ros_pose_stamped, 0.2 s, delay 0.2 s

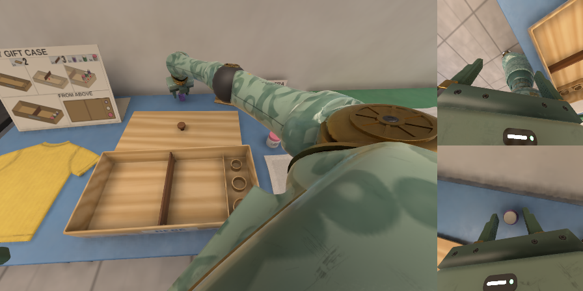R 744 -435 38, 43 -17 -89, -38 -93 0, 52. L 381 198 232, 1 0 -100, -1 -100 0, 110. Base. Head -48 52. Camera 149 -56 490, 41 -46 -79, -74 -67 0
right_pose: {position: {x: 0.7439, y: -0.4353, z: 0.0375}, orientation: {x: 0.953, y: -0.187, z: 0.233, w: 0.045}}
right_gripper: {position: 0.0515}
left_pose: {position: {x: 0.3807, y: 0.1981, z: 0.2324}, orientation: {x: -1.000, y: 0.004, z: -0.004, w: 0.000}}
left_gripper: {position: 0.1100}
base: {forward: 0.0000, left: 0.0000, turn_left: 0.000}
head: {pan: -0.838, tilt: 0.908}

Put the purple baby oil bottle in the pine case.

right_pose: {position: {x: 0.7447, y: -0.4362, z: 0.0356}, orientation: {x: 0.953, y: -0.188, z: 0.235, w: 0.046}}
left_pose: {position: {x: 0.3805, y: 0.1980, z: 0.2324}, orientation: {x: -1.000, y: 0.004, z: -0.004, w: 0.000}}
base: {forward: 0.0000, left: -0.0001, turn_left: 0.000}
head: {pan: -0.836, tilt: 0.908}
